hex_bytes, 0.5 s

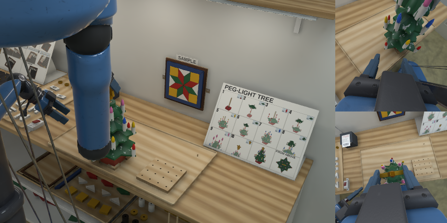R -195 637 1220, 32 81 50, 84 0 -54, 63. L -384 791 1243, 71 70 11, 15 0 -99, 62. Base. Camera 989, 2 52 85, 100 -4 0

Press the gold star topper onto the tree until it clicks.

7A47F88778008008006E780080080080080080056F800800800
